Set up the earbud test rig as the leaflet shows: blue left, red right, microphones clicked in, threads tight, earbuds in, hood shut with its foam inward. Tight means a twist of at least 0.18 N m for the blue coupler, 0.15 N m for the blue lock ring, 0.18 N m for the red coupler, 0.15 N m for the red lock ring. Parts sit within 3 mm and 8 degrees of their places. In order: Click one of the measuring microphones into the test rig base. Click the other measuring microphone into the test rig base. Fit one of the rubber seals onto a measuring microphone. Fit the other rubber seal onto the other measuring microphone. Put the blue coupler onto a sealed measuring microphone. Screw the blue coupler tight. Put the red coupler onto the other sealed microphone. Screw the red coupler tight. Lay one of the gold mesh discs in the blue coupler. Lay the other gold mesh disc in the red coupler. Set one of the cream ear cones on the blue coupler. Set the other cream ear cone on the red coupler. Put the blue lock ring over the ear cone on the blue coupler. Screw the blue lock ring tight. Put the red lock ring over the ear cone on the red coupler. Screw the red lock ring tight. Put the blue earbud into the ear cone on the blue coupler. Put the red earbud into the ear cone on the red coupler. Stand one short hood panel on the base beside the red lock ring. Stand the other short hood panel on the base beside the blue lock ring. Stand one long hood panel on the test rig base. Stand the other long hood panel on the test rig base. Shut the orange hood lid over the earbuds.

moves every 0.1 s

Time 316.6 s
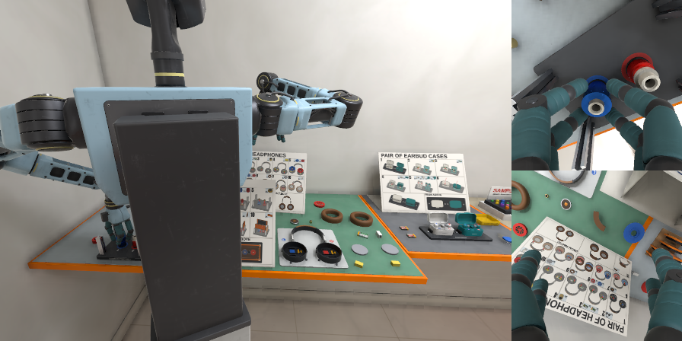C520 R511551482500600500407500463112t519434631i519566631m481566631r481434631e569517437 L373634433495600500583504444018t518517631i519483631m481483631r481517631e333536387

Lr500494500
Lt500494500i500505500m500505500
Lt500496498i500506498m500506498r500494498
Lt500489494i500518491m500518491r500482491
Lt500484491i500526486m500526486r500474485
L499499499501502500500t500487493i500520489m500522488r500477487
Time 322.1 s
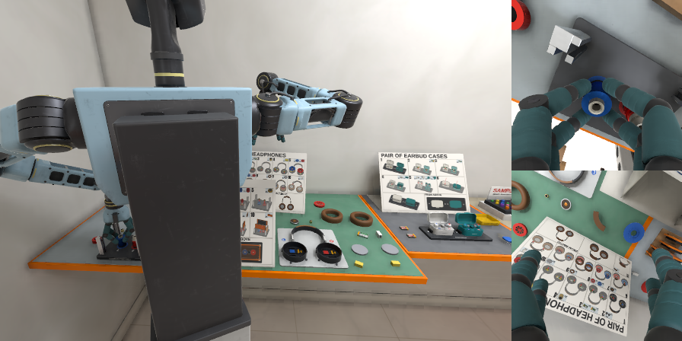C520 R510551482500600500407500463112t519434631i519566631m481566631r481434631e569517437 L373634433495600500586504551010t520513630i519487630m481486630r481514630e333540383

L500500499504425500500
L500500499504425500500
L500500499504425500500
L500500499504425500500e501507494
L500500499504425500500
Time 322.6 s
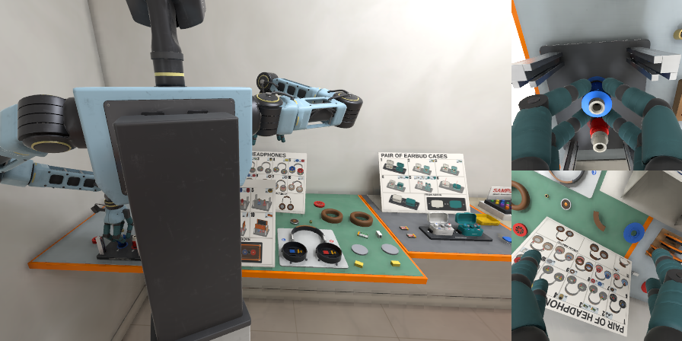C520 R511551482500600500407500463112t519434631i519566631m481566631r481434631e569517437 L373634433495600500502500600010t520513630i519486630m481487629r481514630e333543380

L500499499504426500500
L500499499504426500500
L500500499504425500500
L500500499504425500500
L500500499504425500500e503507495
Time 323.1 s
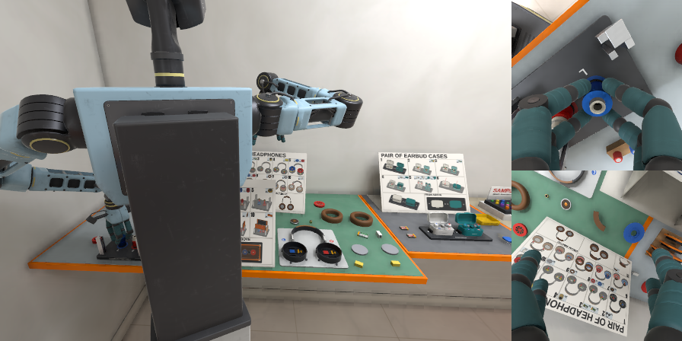C520 R511551482500600500407500463112t519434631i519566631m481566631r481434631e569517437 L373634433495600500416496554010t520513630i519486630m481487629r481514630e334547377

L499500499504425500500m500500501
L500500499504425500500m500500501
L499500499504428499500
L500500499503446499500
L500500499502468499500m500500499
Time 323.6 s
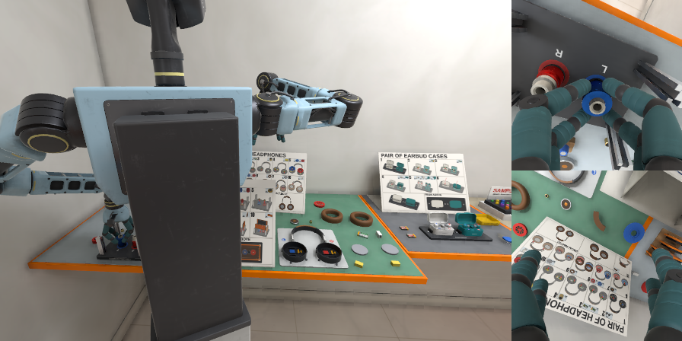C520 R511551482500600500407500463112t519434631i519566631m481566631r481434631e569517437 L373634433495600500406496465010t520513630i519486630m481487630r481514630e336550374

L500500499
L500500499500496500500
hold
hold
L500500499500500500500
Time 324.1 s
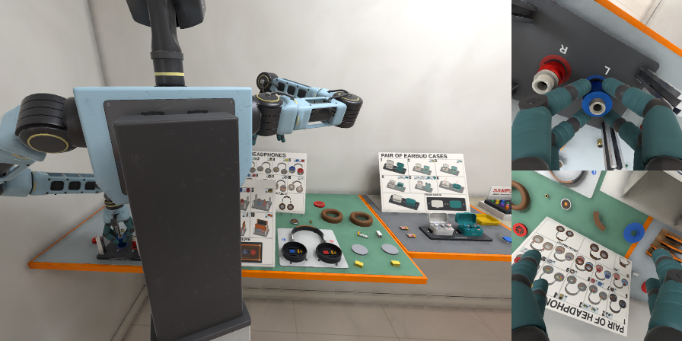C520 R511551482500600500407500463112t519434631i519566631m481566631r481434631e569517437 L373634433495600500409496459010t520513630i519486630m481486629r481514630e336550374

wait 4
Lt498498501i500497501m500501501r500498501
hold
L500499499500501500500t499498501
L500499499500506500500t500502501m500503501r500497501
L500500499499524500500t500498499i500504499m500503499r500496499
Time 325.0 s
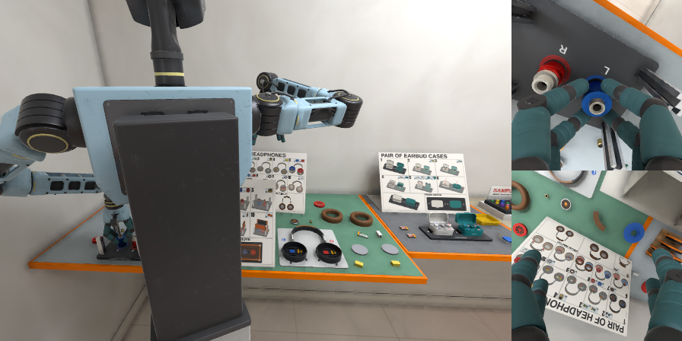C520 R510551482500600500407500463112t519434631i519566631m481566631r481434631e569517437 L373634433495600500408496460012t519512631i519484631m481487631r481513631e336550374

L500500499498545500500t500493497i500511496m500509496r500489495e497493506
L500500499497561500500t500491496i500513495m500511495r500488494
L500499499497569500500t500491496i500512495m500512494r500487493
L500499499497572500500t499492496i500512495m500513494r500486493
L500499499497573500500t499491496i500514494m500514494r500485493
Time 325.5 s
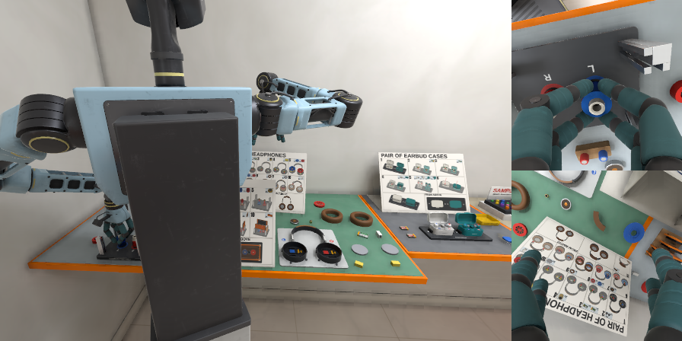C520 R510551482500600500407500463112t519434631i519566631m481566631r481434631e569517437 L373634433496600500406496533003t519509629i519489629m481491629r481509629e335548376

L500498499497573501500m500513494e497490509
L500498499497573501500
L500498499496573501500
L500498499496573501500
L500498499496573501500
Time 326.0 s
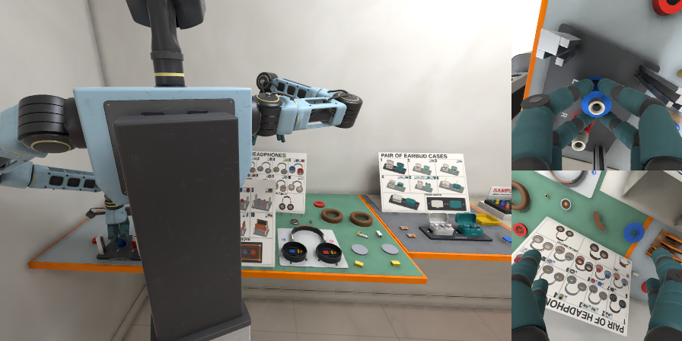C520 R511551482500600500407500463112t519434631i519566631m481566631r481434631e569517437 L373634433495600500477499597003t519508629i519489629m481491629r481509629e334544379

L500498499497573500500
L500498499497573500500e498490508
L500498499497573500500
L500498499497573501500
L499498499497573501500
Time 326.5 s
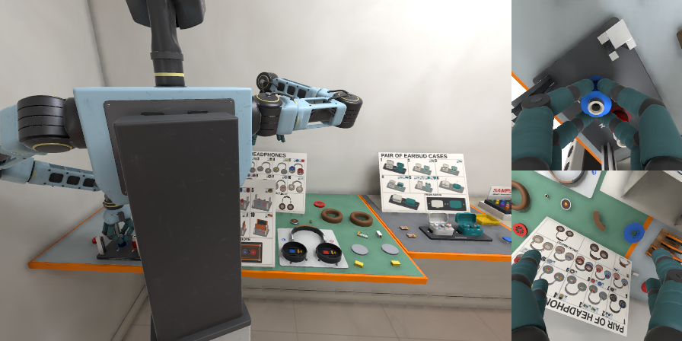C520 R510551482500600500407500463112t519434631i519566631m481566631r481434631e569517437 L373634433496600500569503573003t519508629i519489629m481491629r481509629e333541382

L499498499497573501500
L499498499496573500500e499489510
L500498499496573500500
L500498499496574500500
L500498500497573500500
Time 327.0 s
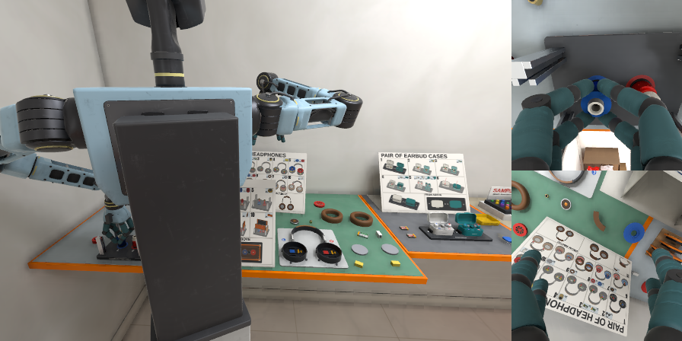C520 R510551482500600500407500463112t519434631i519566631m481566631r481434631e569518437 L373634433495600500598504481002t519508629i519489629m481491629r481509629e333537385

L500498500497573500500
L500498500497573501500e501489511
L500498500497573501500
L500498500496573501500
L500498500496573500500
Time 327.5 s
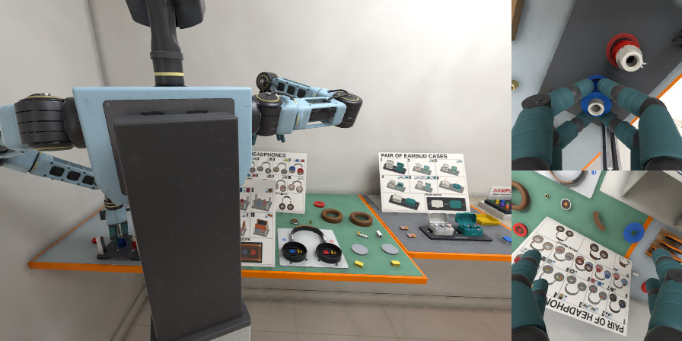C520 R510551482500600500407500463112t519434631i519566631m481566631r481434631e569517437 L373634433495600501538502407002t519508629i519490629m481491629r481509630e333534388

L500498499496573500500
L500498499497570500500e502487512
L500498499498551501500
L500498499499530501500
hold
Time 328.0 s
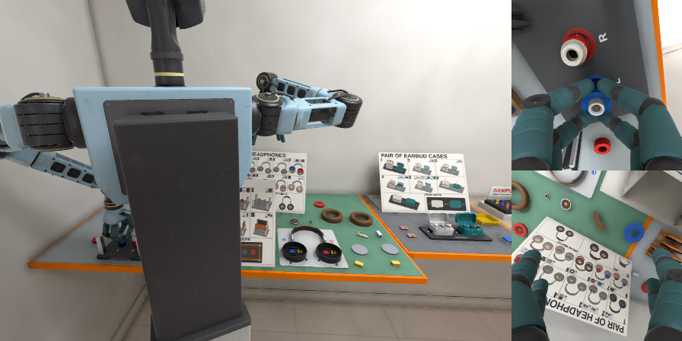C520 R510551482500600500407500463112t519434631i519566631m481566631r481434631e569517437 L372635433496600501458499409002t519508629i519490629m481491629r481509630e333530392

hold
hold
hold
hold
Lt499494497i500511495m500511494r500488494
L500498499500499500500t499500499i500504498m500504498r500496497
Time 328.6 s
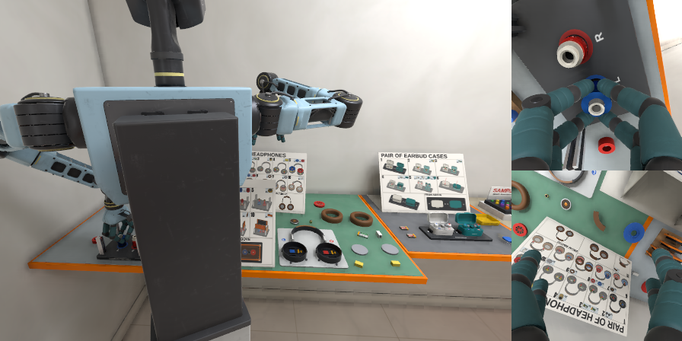C520 R510551482500600500407500463112t519434631i519566631m481566631r481434631e569517437 L372635433495600500455498411002t519508629i519489629m481491629r481509630e333529392

Lt499506501i500496501m500495501r500505500
L500498499500494500500t499508502i500494502m500492502r500508502
L500498499501477500500t499508502i500493502m500492502r500508502
L500499499502456500500t500506502i500494502m500493502r500507502
L500500499503440500500t500503501i500498501m500498501r500505501
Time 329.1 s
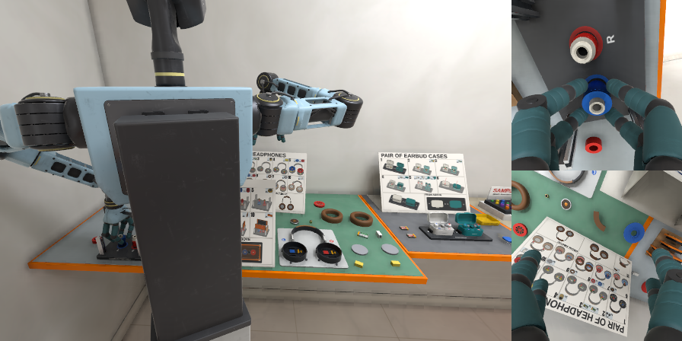C520 R511551482500600500407500463112t519434631i519566631m481566631r481434631e569517437 L373634433495600500481499402019t518518632i519482631m481482632r481518632e333530391

L500500499504432500500t501500500r500501500
L500500498504430500500t500499499m500501499r500499499
L500500498504429500500
L500500499504429500500
L499500499504429500500r500499500e500508493
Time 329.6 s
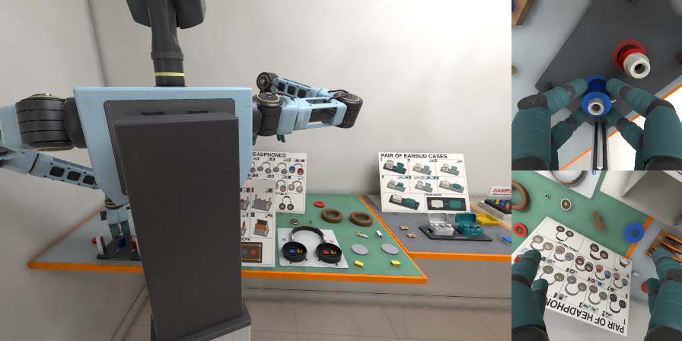C520 R511551482500600500407500463112t519434631i519566631m481566631r481434631e569517437 L373634433495600500569504428018t519517631i519483632m481483631r481517631e333535387

L499500499504429500500
L500500499504432500500
L500500499502450500500
hold
hold
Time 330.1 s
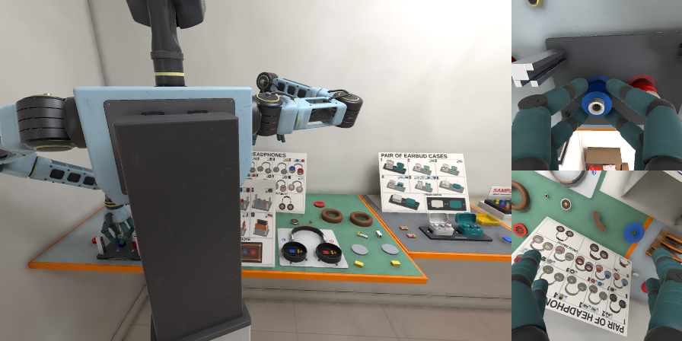C520 R511551482500600500407500463112t519434631i519566631m481566631r481434631e569517437 L372634433495600500599505491018t519517631i519483632m481483631r481517631e333538385

hold
L500500498501499500500
hold
hold
hold
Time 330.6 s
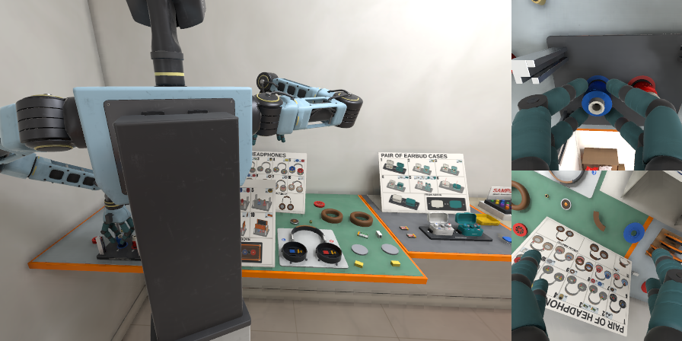C520 R511551482500600500407500463112t519434631i519566631m481566631r481434631e569517437 L373634433495600500600505493018t519517631i519483632m481483631r481517631e333538384

Lt500496500i500506499m500504500r500495500
hold
Lt500496500m500504500r500495500
Lt500501500i500503500m500504500
L500499499t500492497i500512495m500511496r500488495
Lt500484492i500525487m500523488r500476487
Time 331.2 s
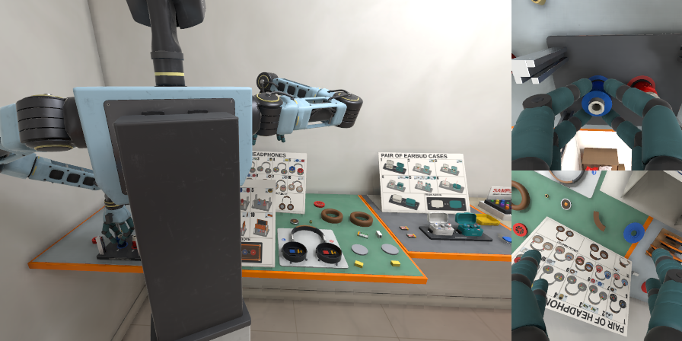C520 R511551482500600500407500463112t519434631i519566631m481566631r481434631e569517437 L372634433495600500600505493009t519514631i519488631m481488631r481512631e333538384

Lt500481491i500527484m500525485r500473484
Lt500486493i500524486m500521487r500476486
L501498499499511500500t499489495i500522487m500519489r500478487
L501498499498531500500i500521488m500517490r500479488
L501498499498550500500t499491496m500517491
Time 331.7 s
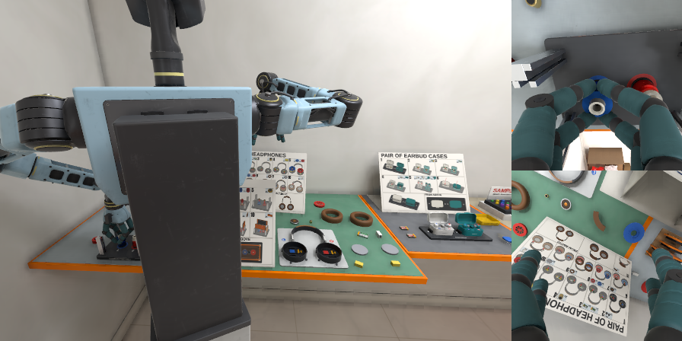C520 R510551482500600500407500463112t519434631i519566631m481566631r481434631e569517437 L372634433495600500598505483000t520508628i519492630m481493628r481509630e333538385

L501498499497562500500i500520489m500516491r500480489
L501498499497567500500t499489495i500523487m500519489r500477487e500489510
L501498499496568500500t499487493i500525484m500522486r500474484
L501498499496568500500t499486492i500528482m500524484r500472482
L501498499496568500500i500527483m500524485
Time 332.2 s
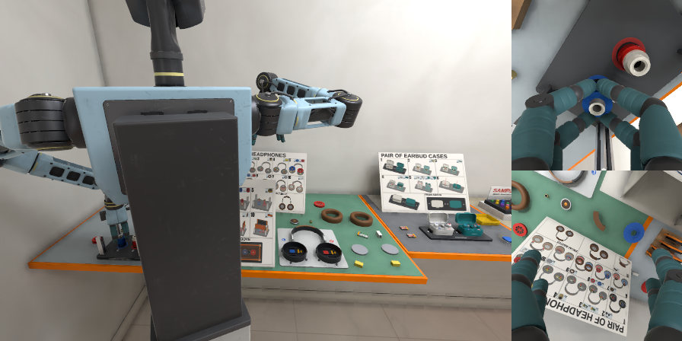C520 R510551482500600500407500463112t519434631i519566631m481566631r481434631e569517437 L372635433495600500550503413000t520507628i519492629m481493628r481509630e333534388

L501498499497568500500t499487493r500473483
L501498498497569501500m500523485e502488512
L500498498497558501500
L500498498498538501500
hold
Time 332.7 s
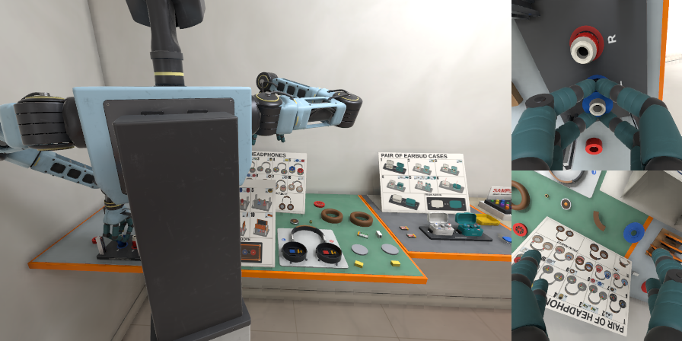C520 R510551482500600500407500463112t519434631i519566631m481566631r481434631e569517437 L373635433496600501469499405000t520506627i519492629m481494628r481509630e333530391

hold
hold
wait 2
Lt499489494i500525484m500522486r500474483
Lt499493497i500518489m500515491r500481489
Lt499503501i500503498m500501499r500495497
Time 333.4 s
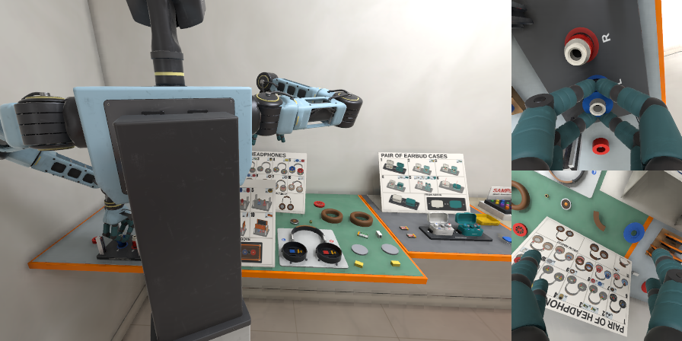C520 R511551482500600500407500463112t519434631i519566631m481566631r481434631e569517437 L373635433496600500464499407000t520507627i519492629m481493628r481509630e333530392

Lt499510504i500492502m500491503r500506501
Lt499510503i500491502m500490503r500508501
Lt499510503i500491502m500490502r500508501
Lt499505501i500493501m500492501r500507501
Lt499501500i500498500m500497500r500506501
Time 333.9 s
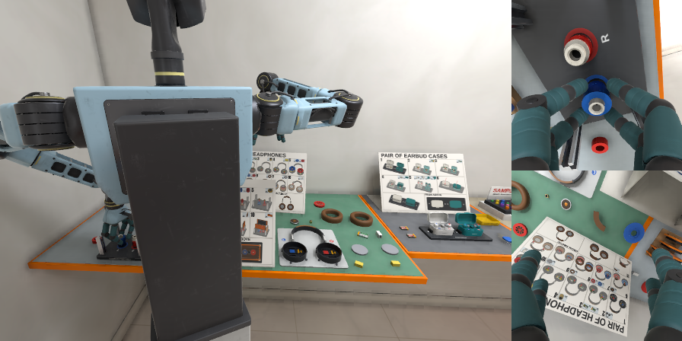C520 R511551482500600500407500463112t519434631i519566631m481566631r481434631e569517437 L373634433495600500464498407020t519518631i519482631m481482631r481517631e333530392

Lt499499500m500501500
Li500502500m500502500
Lt500499500r500502500
Lr500501500
hold
Lr500500501
hold
Lr500499500
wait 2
Lr500499500
L500500499r500499500
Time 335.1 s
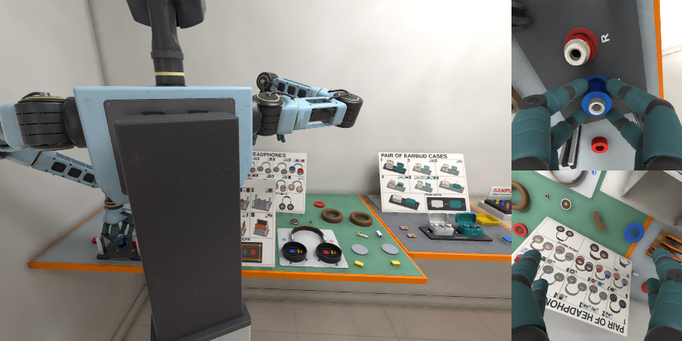C520 R511551482500600500407500463112t519434631i519566631m481566631r481434631e569517437 L373634433495600500464498407018t519517631i519483631m481483631r481518631e333530392

L500500499500499500500
L500499499500494500500
L500499499501477500500r500499500
L500499499503456500500
L500500499504441500500
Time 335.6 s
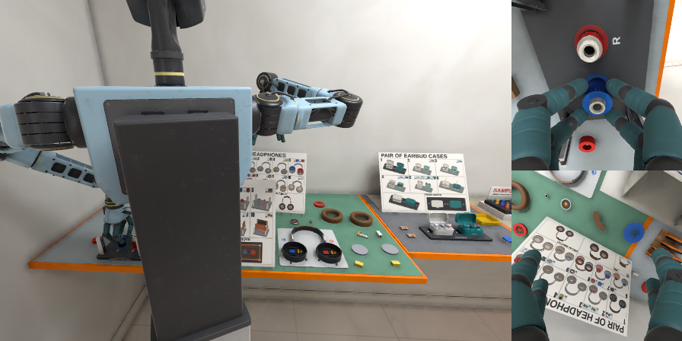C520 R511551482500600500407500463112t519434631i519566631m481566631r481434631e569517437 L373634433495600500491500400018t519517631i519483631m481483631r481517631e333531391

L500500498504433499500
L500500499504430499500
L500500499504433499500
L499500499503451500500
L499500499501471500500e500502499
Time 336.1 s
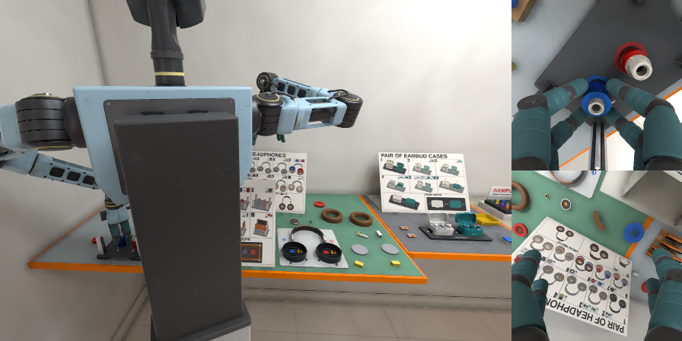C520 R511551482500600500407500463112t519434631i519566631m481566631r481434631e569517437 L373634433495600500569504427018t519517631i519483631m481483631r481517631e333535387

hold
hold
hold
hold
Lt500495500i500505500m500505500r500494500
hold
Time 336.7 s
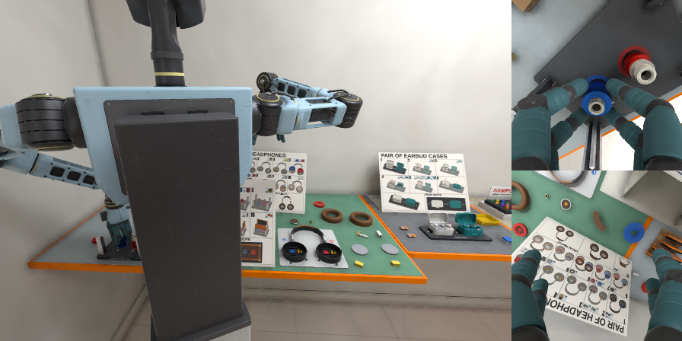C520 R511551482500600500407500463112t519434631i519566631m481566631r481434631e569517437 L373634433495600500573503432016t519516631i519484631m481484631r481516631e333535387

Lt500495500i500505500m500505500
Lt500497499i500505498m500505498r500494498
Lt500490496i500515494m500515494r500484493
Lt500487494i500520490m500520490r500479489
L500499499500511500500t500489495i500517492m500517492r500482491
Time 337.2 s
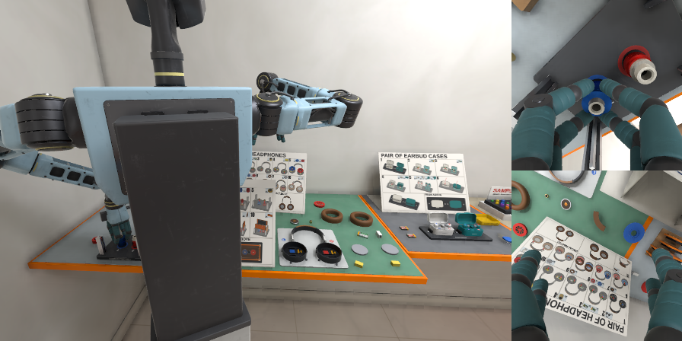C520 R511551482500600500407500463112t519434631i519566631m481566631r481434631e569517437 L373634433495600500573503432003t519510630i519490630m481490630r481509630e333535387

L500499499499531500500i500515493m500515493r500484492
L501499499498550500500t499492497i500513494m500513495r500486494
L501499499497562500500m500512495
L501499499497566500500t499492497i500515493m500514494r500484493
L500499499497568500500t499491496i500516493m500515493r500483492e502488512
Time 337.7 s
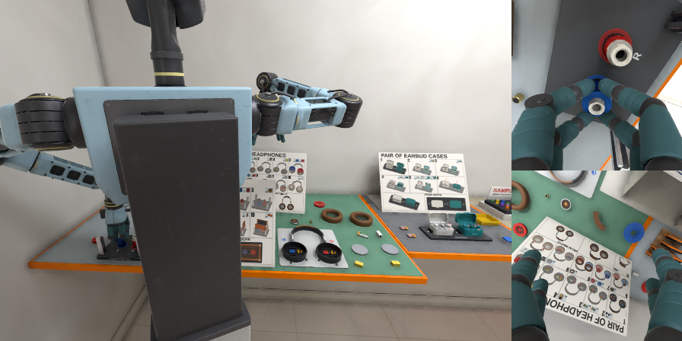C520 R510551482500600500407500463112t519434631i519566631m481566631r481434631e569517437 L373634433495600500521501402002t519509630i519491630m481491630r481509631e333533389

L500499499497557500500i500516492m500516492
L500499499498538500500t499492496i500515493m500514493r500484492
Lt499493497i500514494m500512494r500485493
Lt499496499i500508497m500507497r500491496
Lt499495498i500509496m500508496r500490495
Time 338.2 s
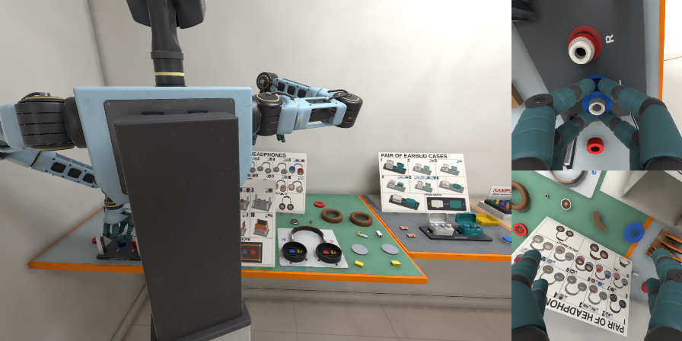C520 R511551482500600500407500463112t519434631i519566631m481566631r481434631e569517437 L373634433496600500471499404002t519509630i519490630m481491630r481509631e333530391

Li500511496m500509496r500488495
Li500511495
hold
Li500510496m500509496r500489495
Lt499498498i500506497m500505497r500493496
Lt499503500i500499499m500498500r500501499
Lt499507501i500494501m500493501r500506500
Lt499507501i500493501m500492501r500507500
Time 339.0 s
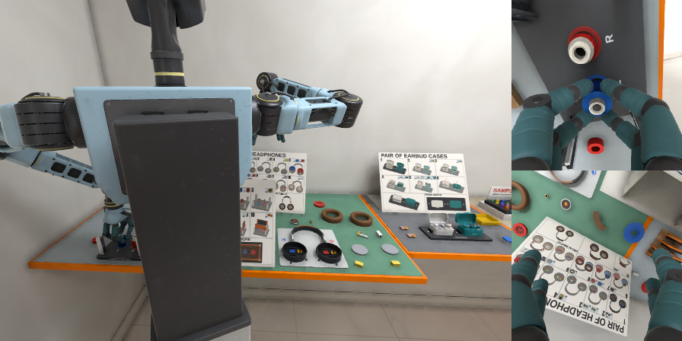C520 R511551482500600500407500463112t519434631i519566631m481566631r481434631e569517437 L373634433496600500471499404008t519512630i519488630m481489630r481512631e333530391

Lt500507501i500493501m500492501r500507500
L500499499t500504501m500494501
Lt500501500i500499500m500498500r500501500
Lt500499500m500501500
hold
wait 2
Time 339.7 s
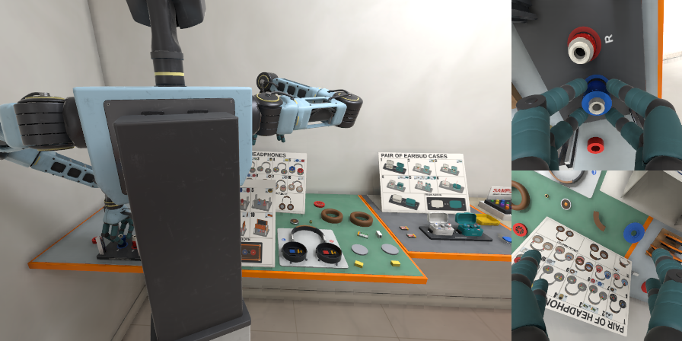C520 R511551482500600500407500463112t519434631i519566631m481566631r481434631e569517437 L373634433495600500470499405019t518517631i519482631m481483631r481518631e333530391

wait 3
L500500499500499500500
hold
L500500499501494500500
L500500499502476500500
L500499499502456500500
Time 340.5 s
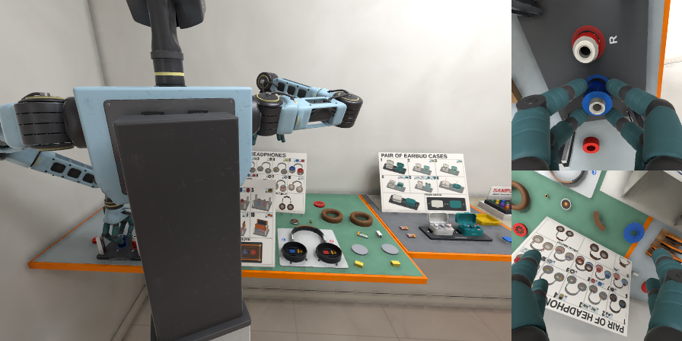C520 R511551482500600500407500463112t519434631i519566631m481566631r481434631e569517437 L373634433495600501483500401019t518517631i519482631m481483631r481517631e333531391

L500500499503439500500
L500500499503431500500
L500500498504428500500
L500500498504428500500
L499500499504428500500e499508492
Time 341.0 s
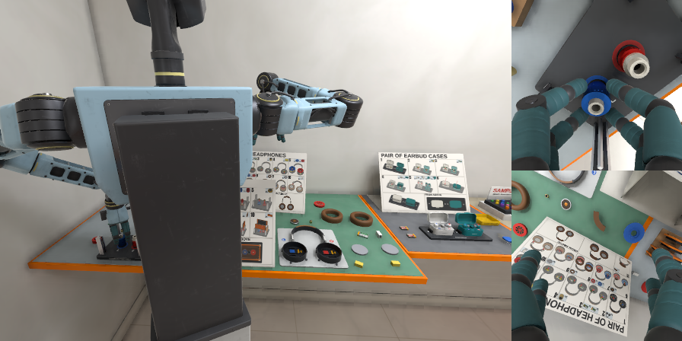C520 R511551482500600500407500463112t519434631i519566631m481566631r481434631e569517437 L373634433495600500569504427019t518517631i519482631m481483631r481517631e333535387

L499500499504428500500
L500499499504427500500
L500500498504427500500
L499500499504427499500
L499500499504427499500
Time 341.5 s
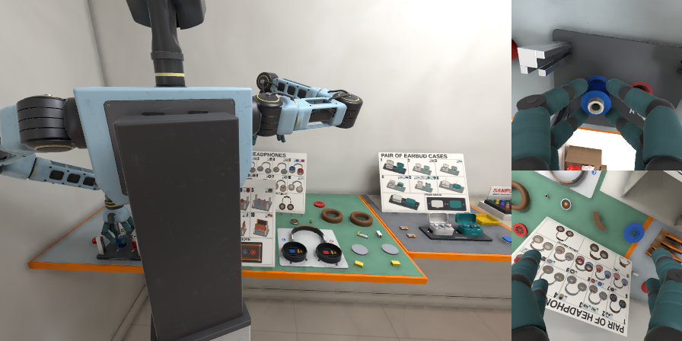C520 R511551482500600500407500463112t519434631i519566631m481566631r481434631e569517437 L373634433495600500598505518018t518517631i519483631m481483631r481517631e333539384

L500500499504428500500e501507494
L500500499503431500500
L500500499503450500500
L500499499502471500500
L500499499501488500500
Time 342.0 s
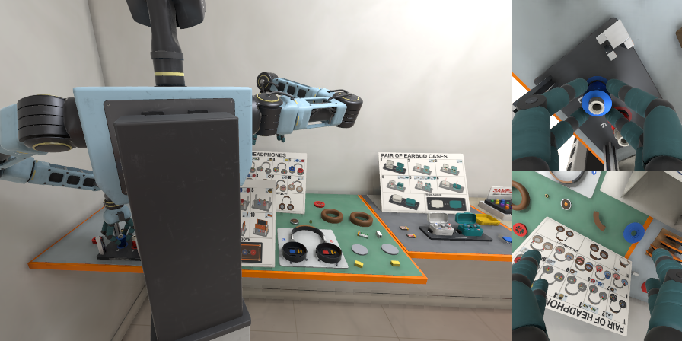C520 R511551482500600500407500463112t519434631i519566631m481566631r481434631e569517437 L373634433495600500562503579018t518517631i519483631m481483631r481517631e333541381

hold
L500500499
hold
Lt500495500i500505500m500505500r500496500
hold
Lt500495500i500505500m500505500
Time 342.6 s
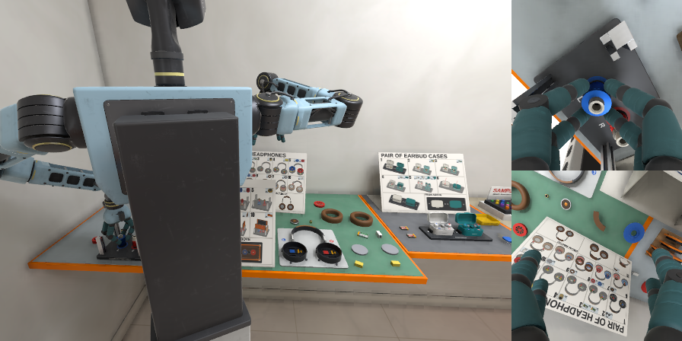C520 R511551482500600500407500463112t519434631i519566631m481566631r481434631e569517437 L373634433495600500560503580012t518514631i519485631m481486631r481515631e333541381

Lt500497500i500504500m500503500r500496500
Lt500495498i500507497m500507497r500494498
Lt500486493i500522489m500522489r500480490
Lt500479488i500532480m500532480r500470481
Lt500482490i500527484m500528483r500474485
L500498499500512500500t499484492i500524486m500526485r500477488
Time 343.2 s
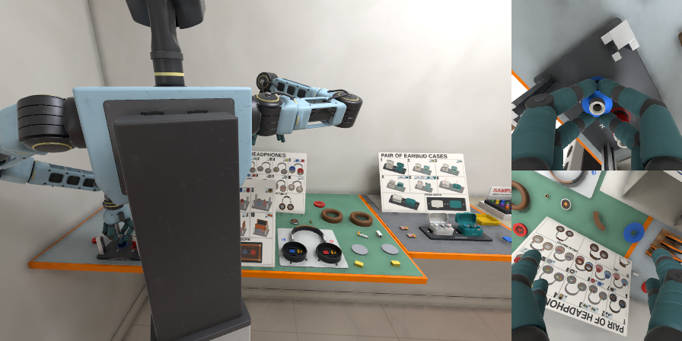C520 R510551482500600500407500463112t519434631i519566631m481566631r481434631e569517437 L373634433495600500560503580000t520508629i519492629m481492629r481508628e333541381

L500498500499533500500m500524485r500478488
L500498500498553500500
L501498500497566500500t499488494i500521488m500520488r500480489
L501498500497571501500t499491497i500516492m500515492r500485493e499490510
L501498500497573500500t499491496i500518491m500516491r500483492
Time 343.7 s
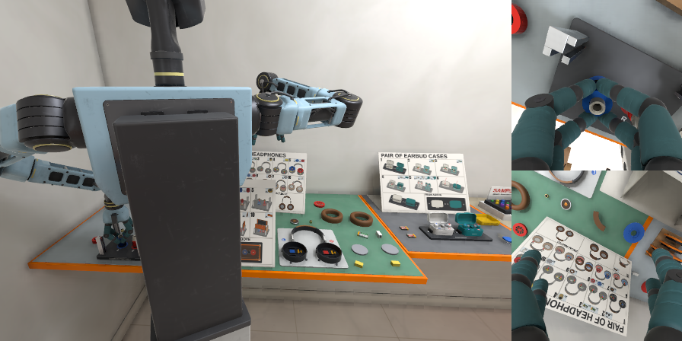C520 R510551482500600500407500463112t519434631i519566631m481566631r481434631e569517437 L372634433495600500596504528000t520507628i519491630m481494629r481509629e333539383

L501498500497562500500t498490495i500520489m500518490r500482490
L501498500498541500500t498492496i500520490m500516491r500483491
L502498500t498495498i500517492m500509495r500488494
Lt497497499i500514494m500504498r500492497
Lt497499499i500511495m500501499r500494497
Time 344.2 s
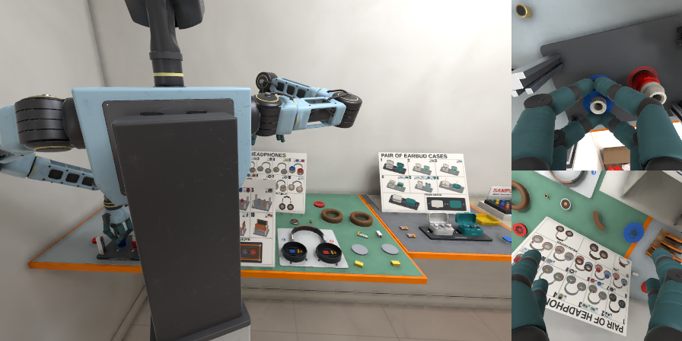C520 R510551482500600500407500463112t519434631i519566631m481566631r481434631e569517437 L372634433495600501596505474000t521505628i519489630m481500627r481507629e333537385

Lt497501500i500509496m500498500r500497498
Lt498502501i500508497m500497501r500498499
Lt498504501i500505498m500494502r500501500
Lt498508502i500499500m500488504r500505502
Lt498511502i500495500m500484504r500508502
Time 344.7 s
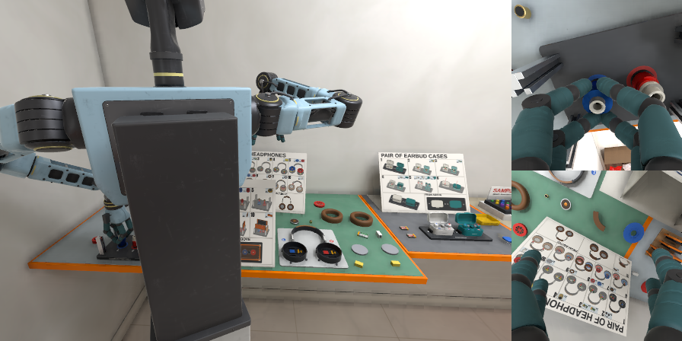C520 R510551482500600500407500463112t519434631i519566631m481566631r481434631e569517437 L372634433495600500596505473007t521509629i519486631m481498627r481510630e333537385

Lt498511502i500495500m500482504r500509502
Lt498507501i500497500m500481504r500507501
Lt499502501m500481505r500503501
Lm500480504
Lt500499500m500478505
Li500502500m500476505
Lm500475506
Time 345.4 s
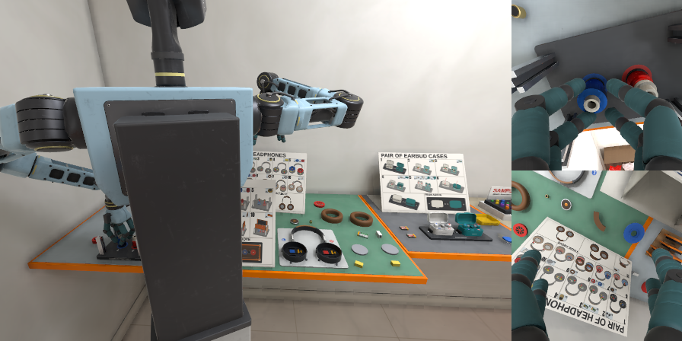C520 R511551482500600500407500463112t519434631i519566631m481566631r481434631e569517438 L374634432496600500596504473021t519517631i519480632m481492628r481517631e333537385

Li500503499m500473506
Lm500493501
Lm500508499
Lm500513498
Lm500511498
